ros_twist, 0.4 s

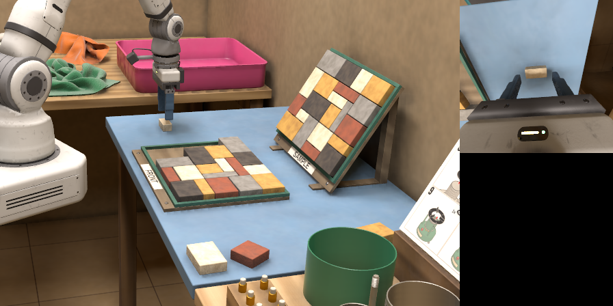R 513 78 49, 1 0 -100, 41 91 0, 65. Camera -619 -1353 661, 64 67 -37, 73 -68 5

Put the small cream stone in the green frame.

twist: {linear: {x: 0.001, y: 0.000, z: -0.063}, angular: {x: 0.00, y: 0.00, z: 0.00}}
gripper: {position: 0.065}
